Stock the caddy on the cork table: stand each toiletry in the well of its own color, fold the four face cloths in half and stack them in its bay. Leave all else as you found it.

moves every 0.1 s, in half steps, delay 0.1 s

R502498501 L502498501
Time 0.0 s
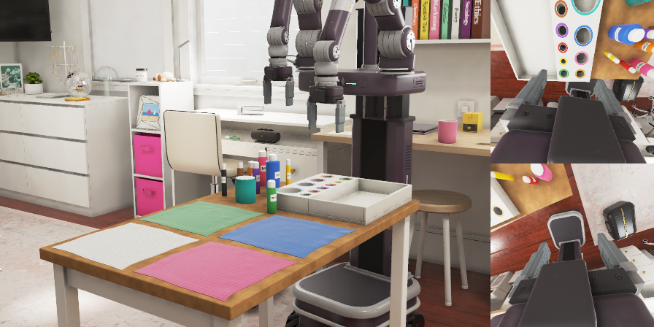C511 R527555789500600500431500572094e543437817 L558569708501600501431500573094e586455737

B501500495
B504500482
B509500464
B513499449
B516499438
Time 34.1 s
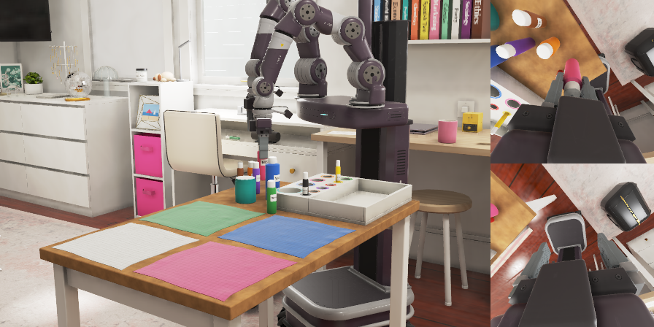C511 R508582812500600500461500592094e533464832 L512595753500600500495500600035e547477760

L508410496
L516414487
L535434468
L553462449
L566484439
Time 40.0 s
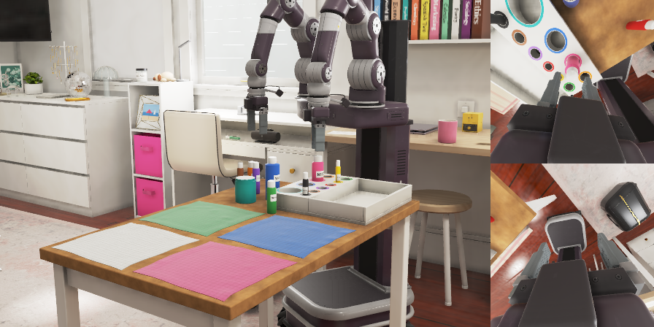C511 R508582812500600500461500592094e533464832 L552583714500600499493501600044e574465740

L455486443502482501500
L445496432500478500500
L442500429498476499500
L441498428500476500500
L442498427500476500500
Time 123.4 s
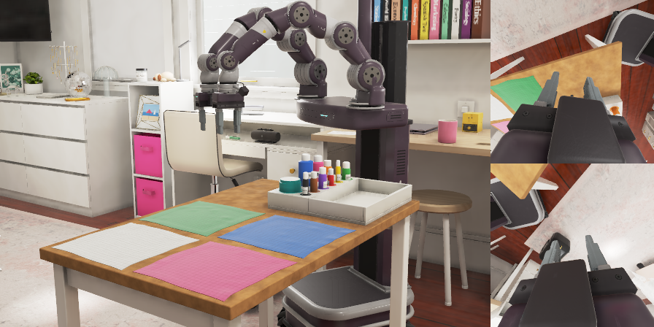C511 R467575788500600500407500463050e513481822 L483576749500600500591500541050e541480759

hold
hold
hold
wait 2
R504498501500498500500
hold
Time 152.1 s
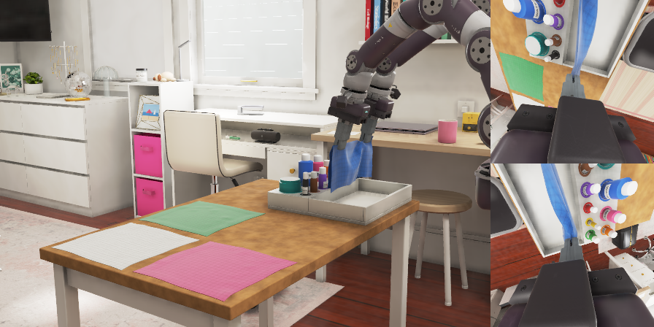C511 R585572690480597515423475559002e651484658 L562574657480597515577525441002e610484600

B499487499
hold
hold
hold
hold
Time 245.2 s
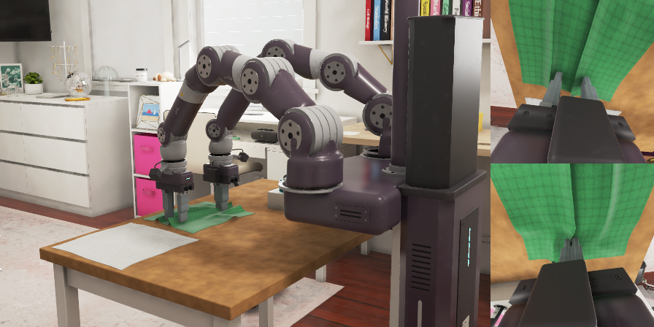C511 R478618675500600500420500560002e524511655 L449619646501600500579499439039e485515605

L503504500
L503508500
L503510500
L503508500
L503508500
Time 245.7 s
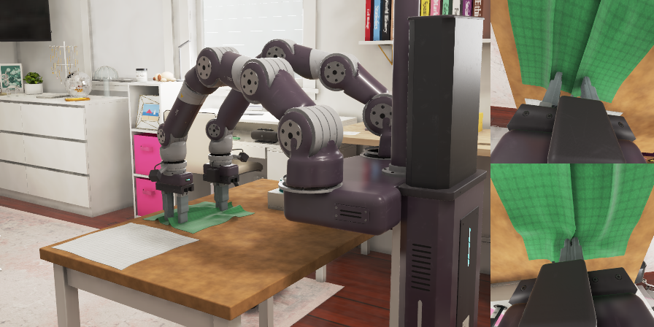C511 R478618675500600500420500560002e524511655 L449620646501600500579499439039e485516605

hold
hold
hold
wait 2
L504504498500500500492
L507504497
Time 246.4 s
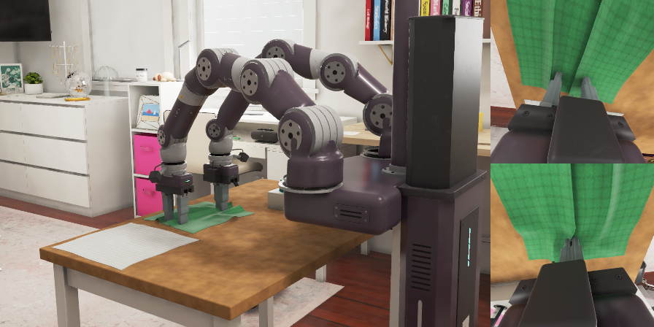C511 R478618675500600500420500560002e524511655 L449621646501600500579499439032e485516605

hold
L507504497499500502494
L508504496
L508504496
hold
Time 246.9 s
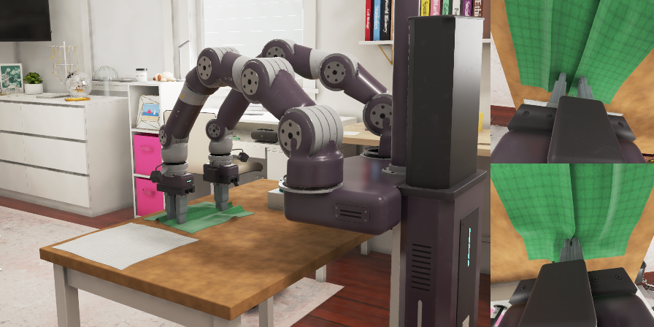C511 R478618675500600500420500560002e524511655 L450621645500600500579500439025e485515605

L505504496498500499495
L508504496
hold
L507504497500500500500
L508504496500500500493
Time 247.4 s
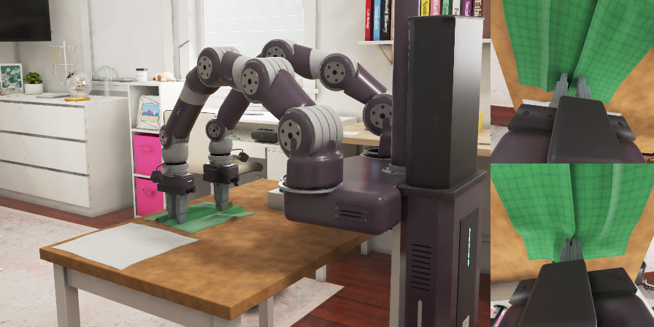C511 R478618675500600500420500560002e524511655 L450621645500600500579499439020e485515605

hold
L505504496
hold
L508504496500500500496
hold
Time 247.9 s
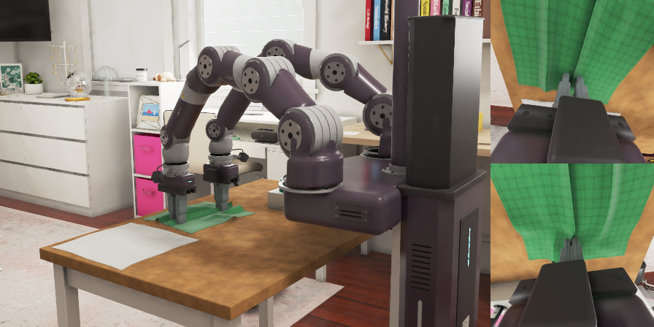C511 R478618675500600500420500560002e524511655 L451621644500600500579500439008e486514605

L507504497
hold
L508504496498500499495
hold
L508504496
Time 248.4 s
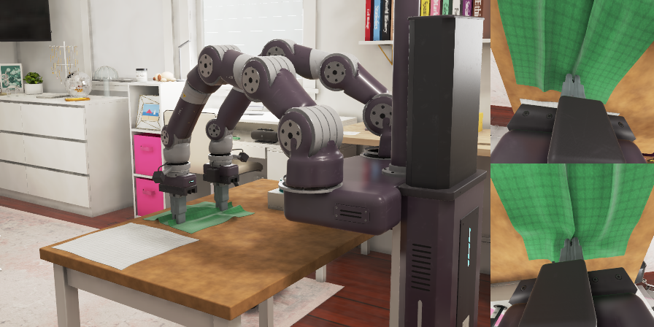C511 R478618675500600500420500560002e524511655 L451621644500600500579500439002e486514605

hold
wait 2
R503500500 L505502496
R503496500 L505496496500500500500
R503488500 L506488495
R503480500 L507478497502500501500
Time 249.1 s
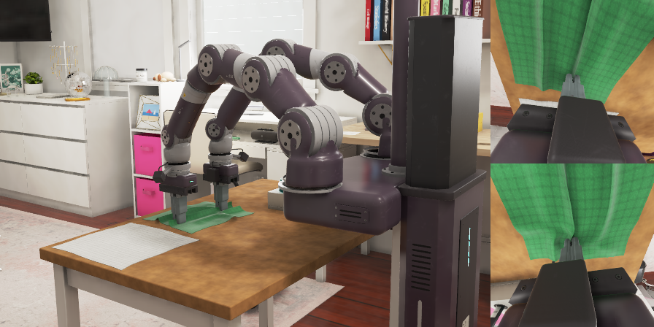C511 R478617675500600500420500560002e524510655 L452620644500600500579500439002e486513604

R503470500500500503500 L507468497
R503464500 L508460496502500501500
R503458500 L508456496
R503456500502502501500 L508454496500500503500
R503452500 L506452495
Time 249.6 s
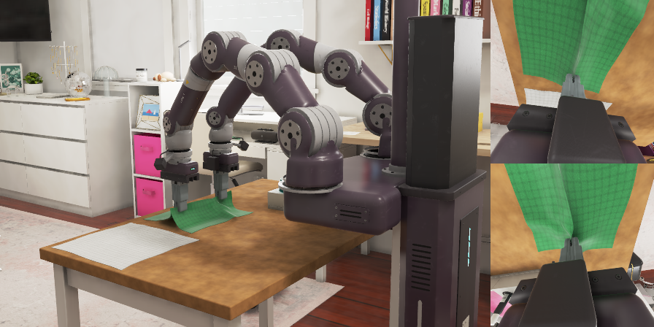C511 R478607675498600501420498561002e528503653 L453609643499600501579501439002e490505601

R504452498502500501500 L506452495502500504500
R504452498502500504500 L508452496504500505500
R503452500505500506500 L508452496504500505500
R504452501506500509500 L507450497506500509500
R503452500507500510500 L507452497507498510500
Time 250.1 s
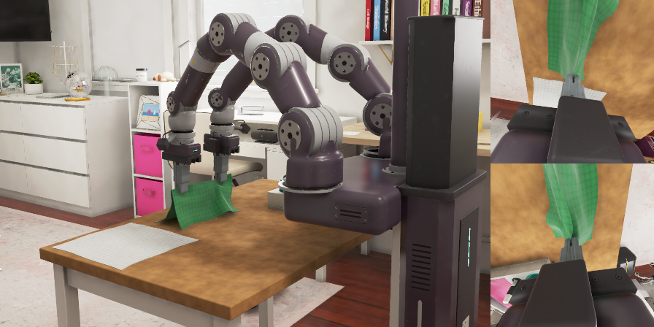C511 R478596675495600504421493561002e533496651 L454598642495600504579506439002e493497597

R503452500507500510500 L507452497507500510500
R504452498507500510500 L507452497506500509500
R506452499507500510500 L507450497506500509500
R504452501507500507500 L507452497506500509500
R504454498507500507500 L505454496506500509500
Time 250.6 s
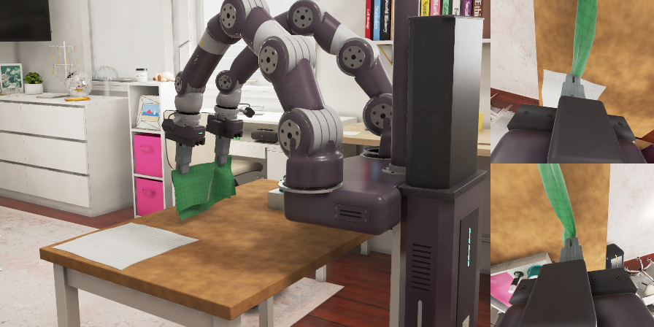C511 R478581674485598511422481560002e542486646 L455583641486598511578518441002e501486588

R504458498507500507500 L504458498507500507500
R506466499505500506500 L506466499505500506500
R504474501504500505500 L506474499504500505500
R503484500 L506484499502500504500
R503490500500500503500 L504490501
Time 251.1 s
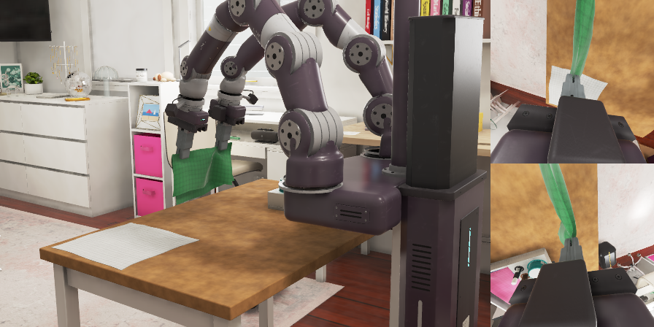C511 R479573674480597515423475559002e547482643 L455575641481597516577525441002e506482584

L503494500
R504500501 L503498500
hold
hold
hold
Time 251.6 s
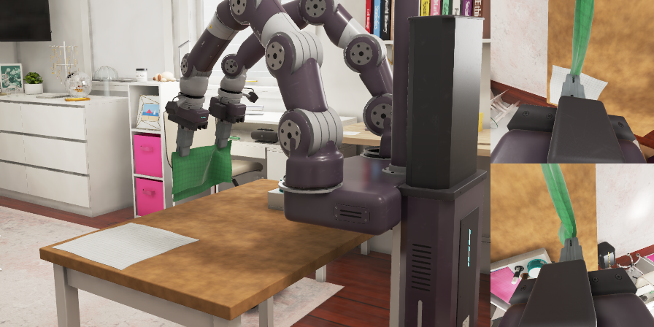C511 R479572674480597515423475559002e548481643 L455574641480597516577525441002e506482583

hold
R504502501 L506500502
hold
hold
hold
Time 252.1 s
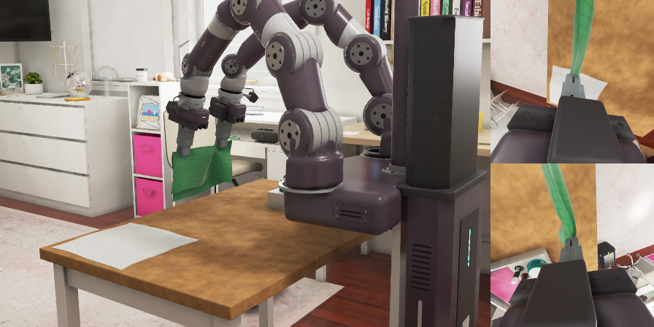C511 R479572674480597515423475559002e548481643 L456574641480597516577525441002e506482583

hold
hold
hold
hold
hold
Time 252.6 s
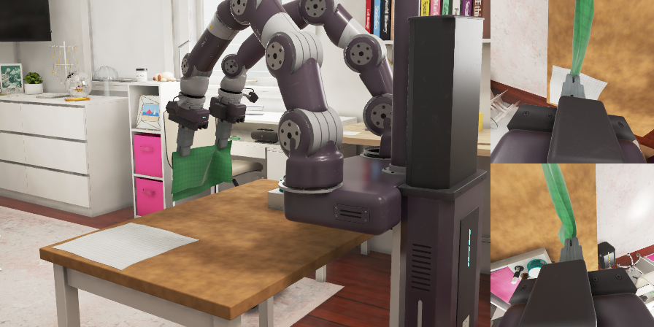C511 R479572674480597515423475559002e548481643 L456574641480597516577525441002e506482583

hold
hold
hold
hold
hold
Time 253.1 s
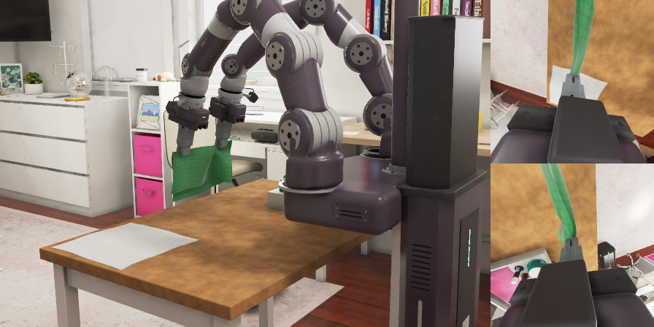C511 R479572674480597515423475559002e548481643 L456574641480597516577525441002e506482583

R504502501 L503504500
R500504503 L500504503
R498508506 L497508505
R495512507 L494510508
R491514509 L491514509
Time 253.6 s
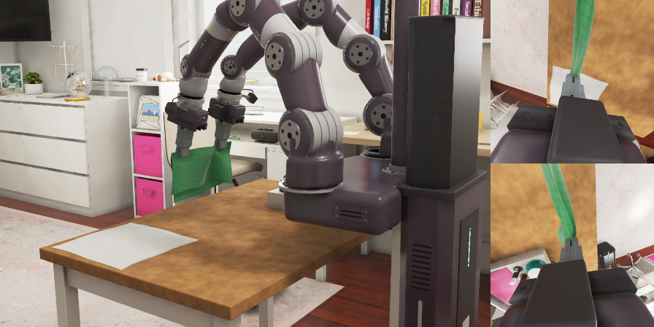C511 R478574675480597515423475559002e547482643 L454575642481597516577525441002e505483585

R487516511502500501500 L487516511500500503500
R484522516 L482520514
R480524518 L480524518
R480526518 L479526519
R480526518 L477526518
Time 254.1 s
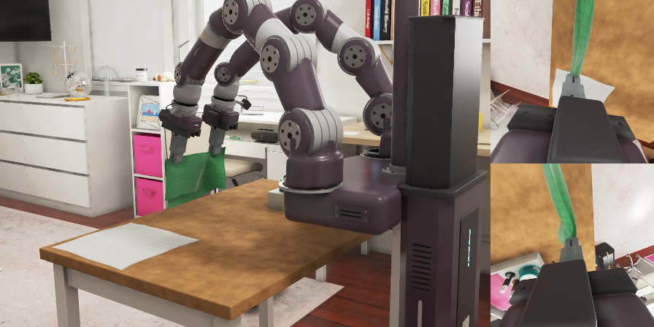C511 R472579679480597515423475559002e541487647 L449581646480597515577525441002e500487590

R483524517 L481522516
R484522516 L485520514
R490520510 L490520510500500503500
R495522507 L493522507
R500522503 L499522502
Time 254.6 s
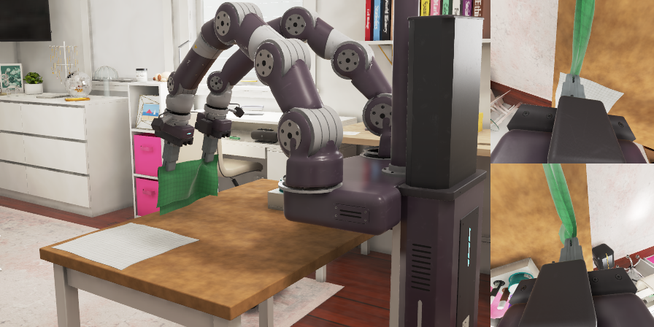C511 R468584682480597516423474559002e536492649 L445586649479597516577526441002e497492593

R506524499 L504524498
R509522494 L510522497
R512522494 L512520494
R516518492 L517518490
R518516488 L518518488
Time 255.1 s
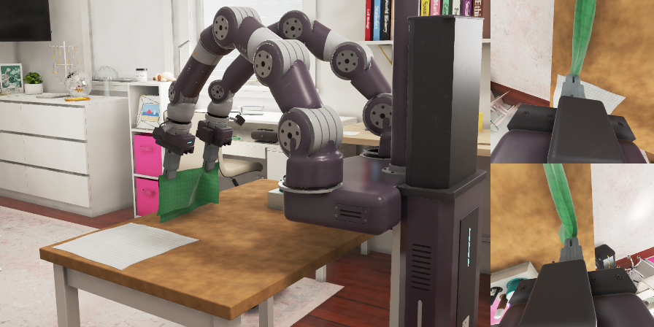C511 R469590681479597516423474559002e535494650 L446592648479597516577526441002e496494594

R522516486 L521518488
R522516486 L522516486
R522516486 L523516485
R523516485 L522514483
R523516485 L522516483
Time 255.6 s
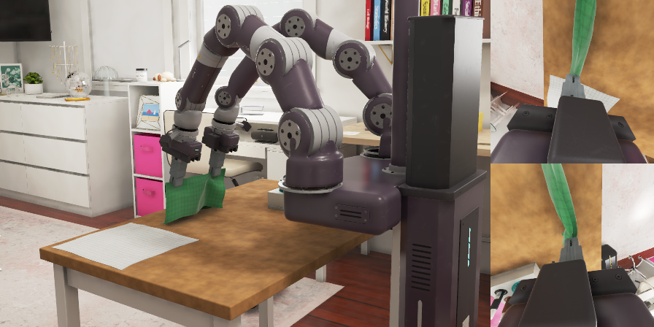C511 R474594678479597516423474558002e536493648 L451596644479596516577526442002e498493593

R522516486 L522516486
R522516486 L522516486
R522516483 L522516486
R522516483 L522516486
R522516486 L522518486
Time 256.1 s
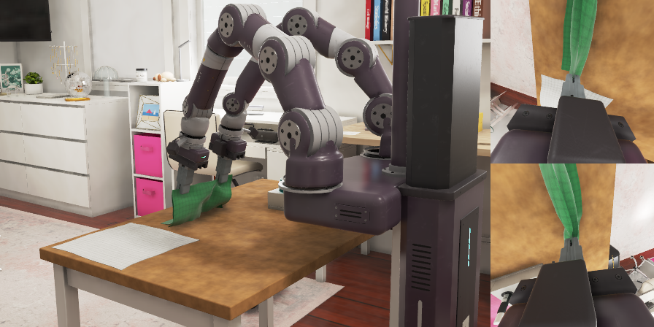C511 R479598674479597516423474558002e537492647 L455599641479596516577526442002e499493593

R522518486 L522518486
R522518486 L522518486
R519518487502500501500 L522518486
R519518487 L521520488
R521520488 L521520488
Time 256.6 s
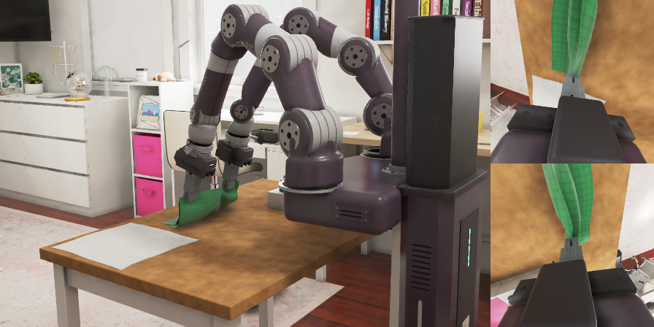C511 R484603670479596516423474558002e537492646 L460604637479596516577526442002e500493593

R522520486 L521520488502500501500
R522522486 L521520488
R519520487502500501500 L522520486
R519520487 L522522486
R520520485 L522520486
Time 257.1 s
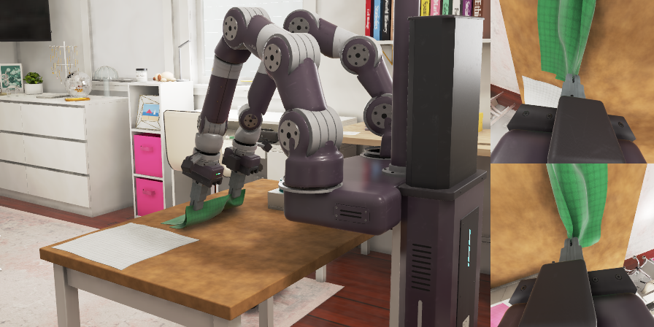C511 R487607668479596517423473558002e537494645 L464609635479596517577527442002e501494593

R520520485 L521520488
R519518487 L520518489
R517518490500500503500 L517518490500500503500
R517518490 L516518492
R516516492 L516516492
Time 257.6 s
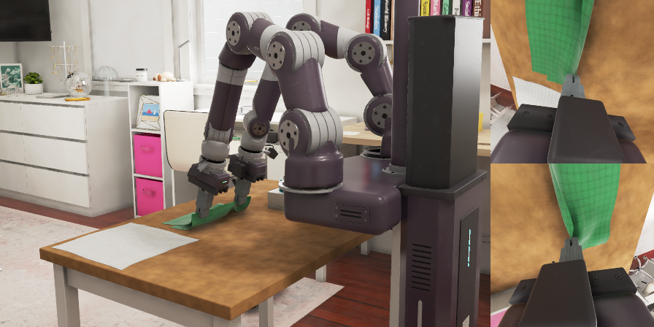C511 R491611665478596517424472558002e539496643 L468613632478596517576528442002e503497592

R514518490 L513516492502500501500
R513518492502500501500 L513516492
R513516492 L513514492
R512510494 L512512494500500503500
R508508496
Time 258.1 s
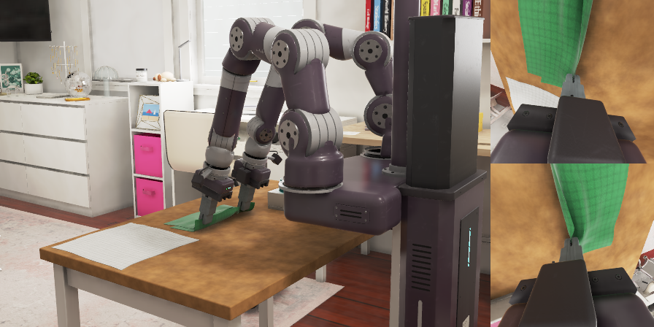C511 R493615663477596517424471558002e541499642 L470616630478596517576528442002e504500590

L507506497
hold
hold
hold
L504502498500500500522
L506502499498500499500
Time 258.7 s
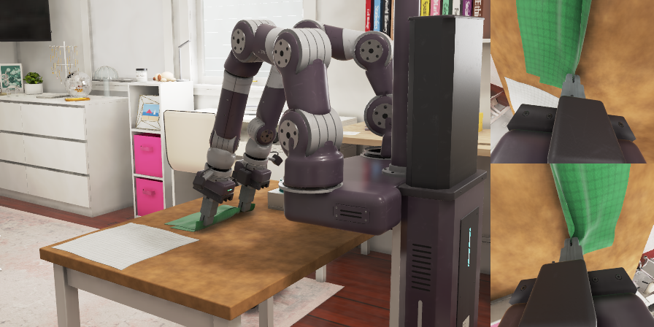C511 R494615663477596517424471558002e541500642 L470617630477596518576529442005e505501589

L506502499496500495500
L507504497495500494500
L504504498493500493500
L506502499494498491538
L506502499494498491500
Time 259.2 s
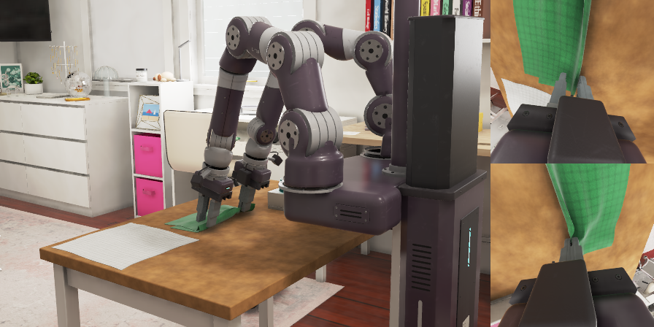C511 R494615663477596517424471558002e541500642 L470617630482597514578522441039e500498595

L504502498493500493500
L503502500493500493500
L503502500493500493500
L503500500493500493500
L504500501493500493500
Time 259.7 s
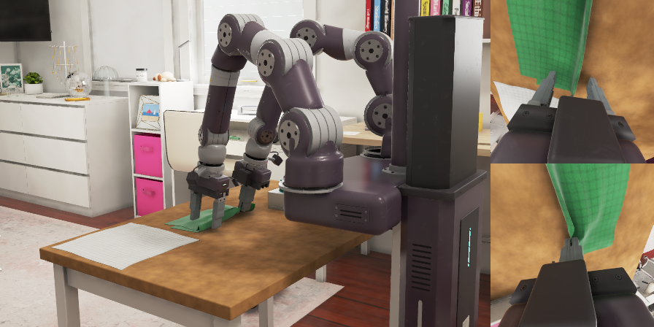C511 R494615663477596517424471558002e541500642 L470617630490599508579513440062e497498598

L506502499494500491500
L503500500494500491500
L503500500494500491500
L504500501495500494500
L503500500496500495500
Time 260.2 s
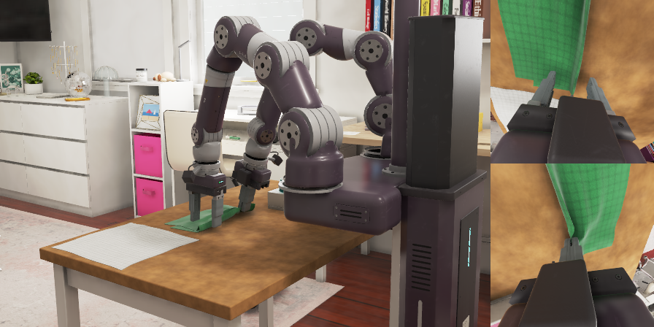C511 R494615663477596517424472558002e541500642 L470617630498600502580503440062e495499599

L503502500497500498500
hold
hold
hold
L503504500500500500500
L503508500
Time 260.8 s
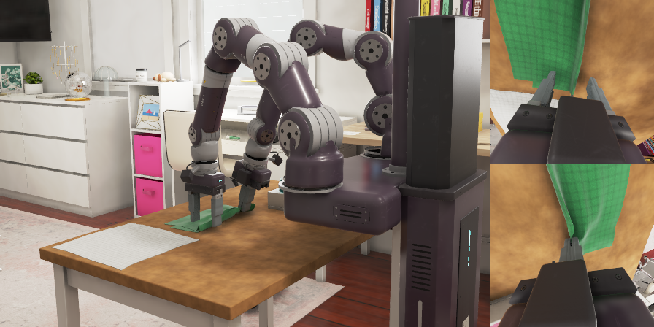C511 R494615663477596517424472558002e541500642 L470617630500600500580501440062e495500599

L503510500
L503512500
L504510498498500499500
L504508498
L503506500500500500500
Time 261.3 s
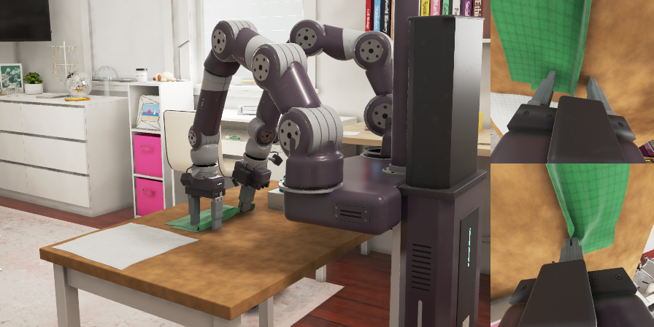C511 R494615663477596517424472558002e541500642 L470619630500600500580499440062e494501600

L503506500
hold
hold
hold
L503500500500500500494
hold
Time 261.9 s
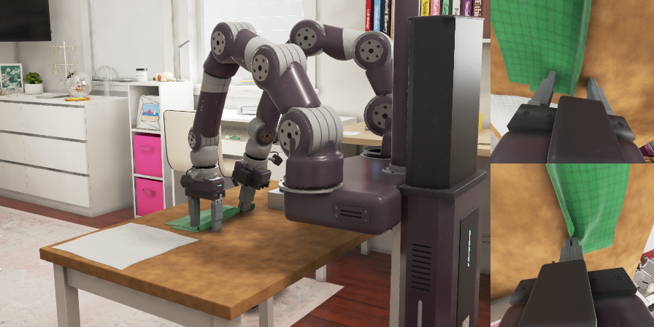C511 R494615663477596517424472558002e541500642 L470620630500600500580500440062e494502600

hold
hold
L503502500500500500494
hold
hold
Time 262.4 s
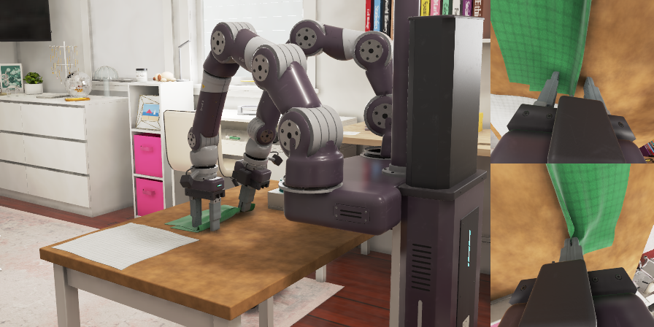C511 R494615663477596517424472558002e541500642 L470620630501600500580500440050e494502600

hold
L503500500499500502494
hold
hold
hold
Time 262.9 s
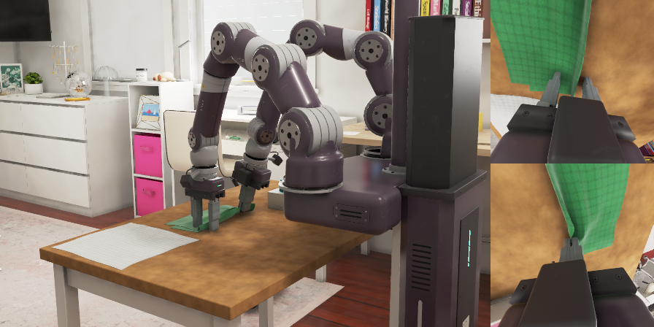C511 R494615663477596517424472558002e541500642 L470620629500600500580500440044e494502600

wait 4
L504502501500500497500
hold
hold
L506502499
L508502496
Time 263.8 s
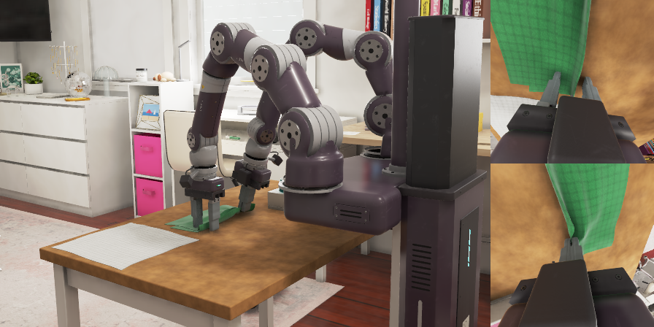C511 R494615663477596517424472558002e541500642 L471620630502600500580498440044e494502600

L509502494498500499500
L509502494
L508502496
L508502496
L508502496
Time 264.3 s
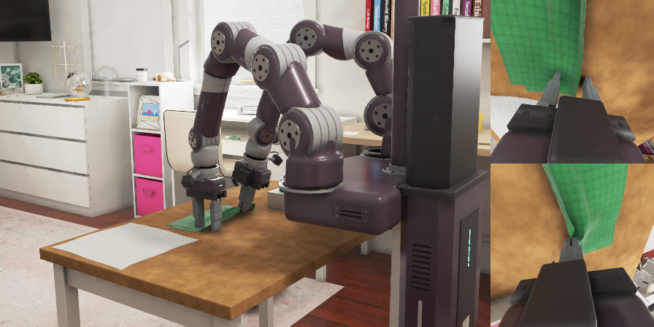C511 R494615663477596517424472558002e541500642 L472620628502600499580498440044e494502600

L507502497
hold
hold
L503502500500500500494
hold
hold
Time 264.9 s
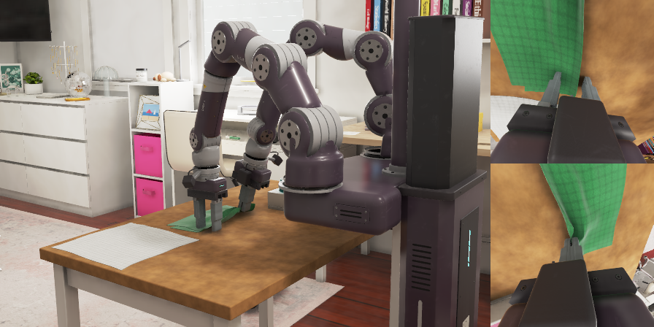C511 R494615663477596517424472558002e541500642 L472620628502600499580498439039e494501600

hold
L504502498500500500493
hold
hold
L504502501500500500494
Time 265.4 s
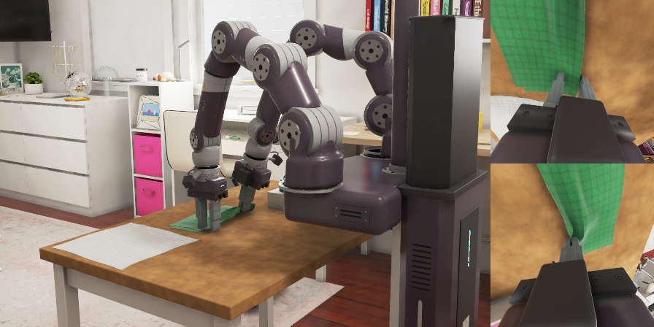C511 R494615663477596517424472558002e541500642 L472620628502600499580498439032e494501600

hold
hold
L503502500500500500492
hold
hold
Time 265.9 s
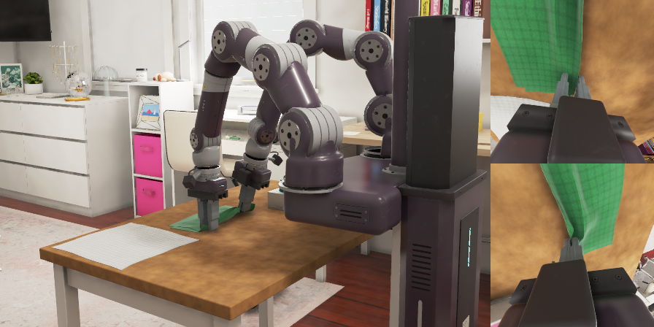C511 R494615663477596517424472558002e541500642 L472620628502600500580498439018e494501600

hold
L503502500499500502493
hold
hold
hold
L503502500500500500494
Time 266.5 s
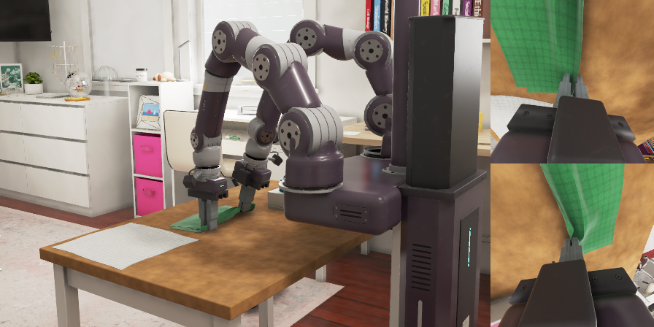C511 R494615663477596517424472558002e541500642 L472620628501600499580498439011e495501600

L503502500500500500494
hold
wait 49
R504502498 L502500501
R503498500 L502496501502500501500
R503494500 L499488502502500504500
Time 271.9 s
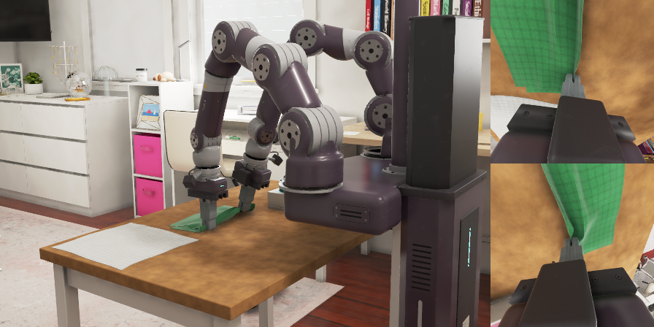C511 R493615663477596517424472558002e541500642 L472620628501600499580498439003e495501600

R506492499 L499480502505500506500
R506488499498500499500 L497472505506500509500
R502482501 L497468505507500510500
R499474502498500496500 L495462507507500510500
R498464503498500496500 L494456508509500511500
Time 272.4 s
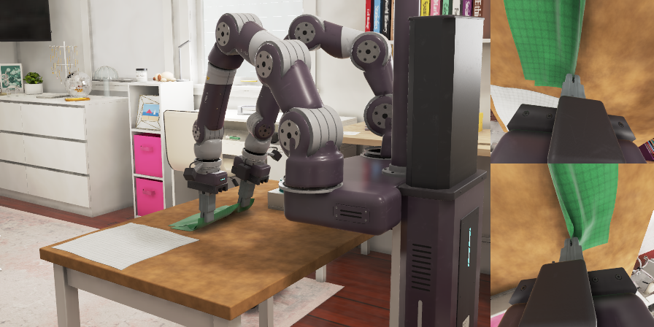C511 R493611663478596516423473558002e540495643 L471613629495600505579507440003e498495596

R497458505498500496500 L491452509508500513500
R494458505498500496500 L491454509506498512500
R491456506496500495500 L491454509507498510500
R491456506 L487454511506500509500
R489456509 L487454511505500506500
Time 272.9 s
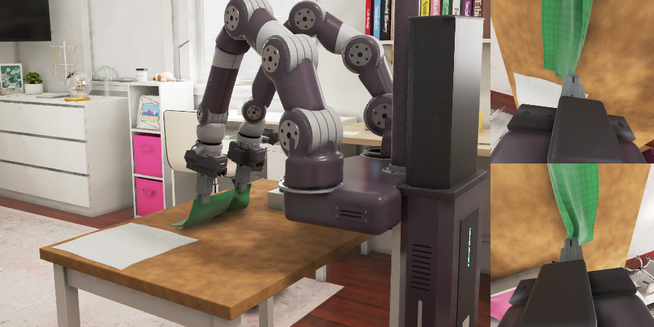C511 R491601665482597514422477559002e541488643 L468602631486598511579518441003e503488591

R486456512500500503500 L489456512502500504500
R485456514502500504500 L488456514500500503500
R485458514 L486458512500500503500
R486458512 L486458512
R486456512502500501500 L486458512502500501500
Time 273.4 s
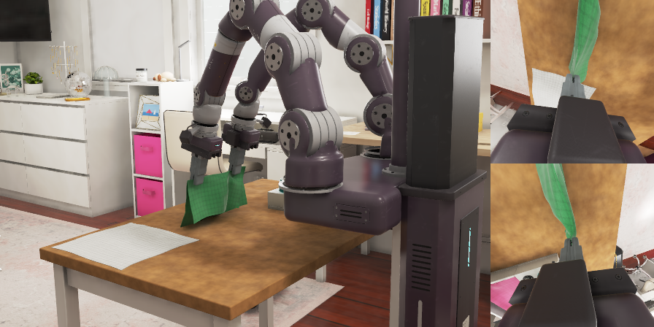C511 R487589667481597514423476559002e546483642 L464590634482597514578522441003e505484586

R486458512502500504500 L486458512502500501500
R485458514 L486458512502500504500
R486462512 L487460511
R487464511502500501500 L489462512
R491470509 L491470509
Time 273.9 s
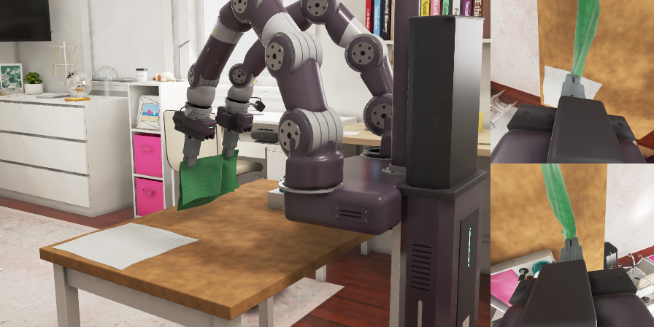C511 R482576671480597515423474558002e549480642 L459578638481597515577525442003e507480583

R494478508 L494478508502500501500
R497486505 L497486505
R498492503 L499490502
R502496501500500503500 L502496501499500502500
hold
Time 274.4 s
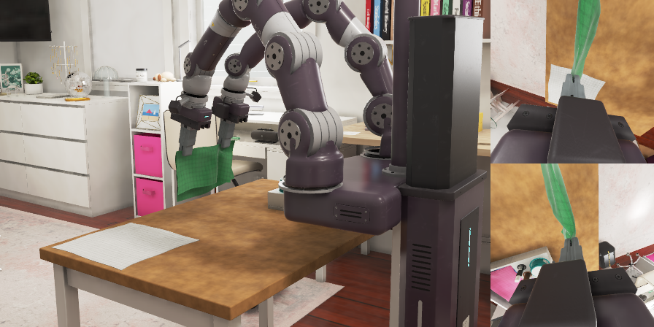C511 R480572672479597516423474558002e550480641 L457573639480597516577525442003e507480582

L504502501
hold
hold
hold
B499500500
